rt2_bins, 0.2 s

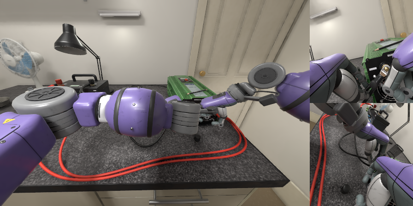R 520 -204 81, 0 0 -100, 46 89 0, 17, tips 17 24 106, 17 69 108, 6 44 74, -10 40 66. L 591 -102 88, 49 -24 -84, -86 -27 -43, 2, tips 16 -32 125, 24 -52 125, 6 -48 124, -10 -43 56. Base. Head 0 29. Camera 201 0 349, 88 0 -48, 0 -100 0

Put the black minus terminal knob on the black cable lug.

0 127 140 117 128 128 128 208 128 128 128 128 128 128 128 128 128 128 128 128 128 128 128 128 128 128 255 128 128 128 128 128 128 128 128 128 128 128 128 128 128 128 128 128
